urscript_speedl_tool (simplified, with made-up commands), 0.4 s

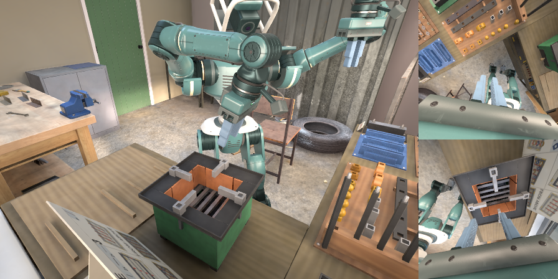R 43 253 484, -26 95 16, -54 -1 -84, 50. L 431 124 709, 1 100 1, -98 1 -19, 13. Base. Camera 574, -1 48 88, 100 2 0

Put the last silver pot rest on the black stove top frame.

halt
